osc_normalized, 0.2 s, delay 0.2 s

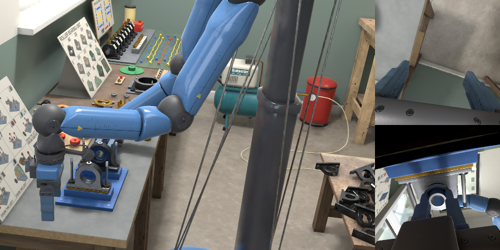R 433 -3 75, 17 98 0, -98 17 0, 28. L 531 398 130, 0 0 -100, 0 100 0, 94. Base. Camera 354 1441 832, -12 -90 -41, -99 9 9

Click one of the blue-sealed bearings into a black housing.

[0.002, 0.037, -0.005, 0.000, 0.000, 0.000, 1.00, 0.000, 0.000, 0.000, 0.000, 0.000, 0.000, -1.00, 0.000, 0.000, 0.000]
